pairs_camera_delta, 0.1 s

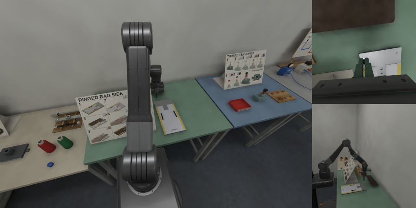R -1 -62 939, 0 68 73, 99 -12 11, 4. Base. Head -14 47. Camera 721, 0 -68 -73

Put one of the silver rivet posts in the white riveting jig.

position x=+41 y=+23 z=-23 rotation rx=-0.1 ry=-1.6 rz=-1.7 grip=-4 | base forward=+0 left=+0 turn_left=+0.0 | head pan=-0.1 tilt=-0.1
